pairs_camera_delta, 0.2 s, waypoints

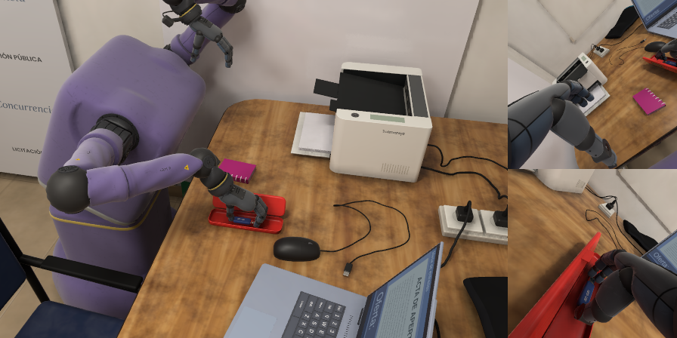R -22 126 1174, 0 78 62, 98 12 -15, 52, tips 16 5 106, 26 72 106, 7 72 106. L -120 -305 1288, -1 78 62, -98 -13 15, 83, tips 17 11 104, 26 -92 107, 7 -92 107. Camera 844, 0 -79 -62

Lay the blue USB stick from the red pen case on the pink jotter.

R: position x=+0 y=-1 z=+0 grip=-16 thumb thumb_x=+1 thumb_y=+12 thumb_z=+0 index index_x=+0 index_y=-8 index_z=-1 middle middle_x=+0 middle_y=-4 middle_z=+0 | L: rotation rx=-0.1 ry=+0.0 rz=+0.0
